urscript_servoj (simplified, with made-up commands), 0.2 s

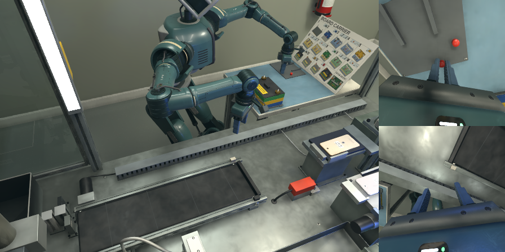R joints 110 69 -100 113 -80 96 51, 401 -323 160, 0 -1 -100, -14 -99 1, 60. L joints 88 69 -104 92 89 -73 -142, 453 418 -7, 1 -1 -100, 27 -96 1, 13. Torso joints 344. Base. Camera 555 -1099 894, -31 65 -69, 90 43 -1
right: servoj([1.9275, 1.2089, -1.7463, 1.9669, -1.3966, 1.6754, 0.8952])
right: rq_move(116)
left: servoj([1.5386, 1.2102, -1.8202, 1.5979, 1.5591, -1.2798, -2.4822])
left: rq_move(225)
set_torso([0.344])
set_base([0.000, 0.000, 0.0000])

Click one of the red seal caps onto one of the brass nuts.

left: servoj([1.5548, 1.2189, -1.8102, 1.6126, 1.5617, -1.3047, -2.4771])
left: rq_move(255)
set_base([0.000, 0.000, -0.0001])
